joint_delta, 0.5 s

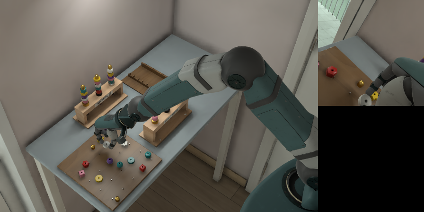R joints -26 39 101 1 10, 604 295 50, -2 11 -99, 95 32 2, 11, tips 15 28 124, 15 64 125, 6 43 72. Torso joints 581. Base. Camera -91 673 1090, 51 -44 -74, -64 -76 2

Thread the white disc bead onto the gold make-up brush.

R560352606540497498t500501500i500499500m500500500 B500500500
